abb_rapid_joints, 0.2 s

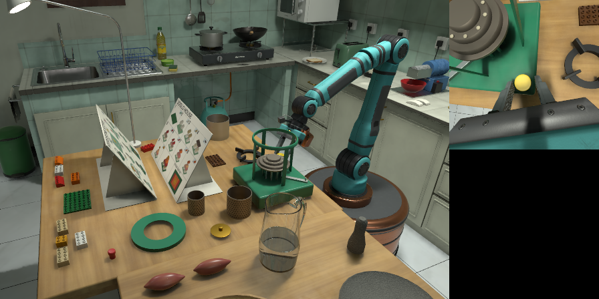R joints 9 -16 130 7 34 168, 576 -63 85, 53 -1 -85, -2 -100 0, 43. Base. Camera 1623 792 811, -57 -67 -47, -76 65 1
MoveAbsJ [8.6,-15.7,130.5,6.7,33.5,168.1], vmax, fine, tool0;
g_MoveTo 43.1;
Set_base [0.0,0.0,0.0];

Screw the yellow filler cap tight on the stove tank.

MoveAbsJ [10.6,-15.4,130.1,14.1,35.0,154.9], vmax, fine, tool0;
